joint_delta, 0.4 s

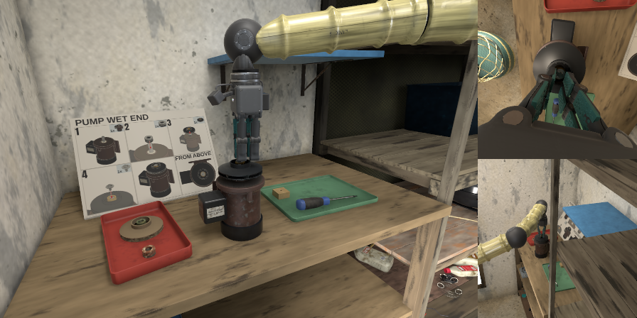R joints 116 20 68 77 117 84 -17, 856 -21 204, 0 1 -100, 92 -39 0, 17. Torso joints 526. Camera 392 316 365, 79 -54 -30, -57 -82 -3

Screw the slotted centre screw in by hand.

R463500554474459536023500
